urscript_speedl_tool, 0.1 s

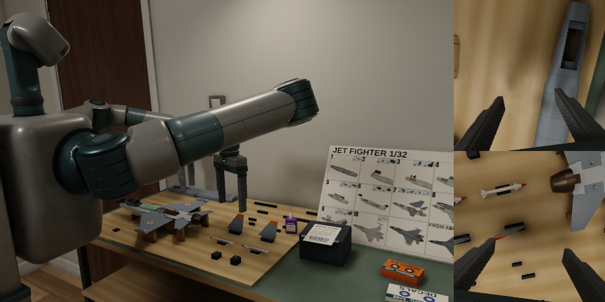R -8 416 1144, -1 100 0, -56 -1 83, 107. L -195 447 1482, 0 100 -1, 30 1 95, 79. Base. Camera 1315, -1 20 98, 100 6 0

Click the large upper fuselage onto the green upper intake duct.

speedl(in_tool([-0.044, -0.106, 0.062, 0.00, 0.00, 0.00]), a=5) # right
rq_move(42) # right
speedl(in_tool([-0.062, 0.121, 0.032, -0.02, 0.00, 0.65]), a=5) # left
rq_move(97) # left
set_base([0.000, 0.000, 0.00])
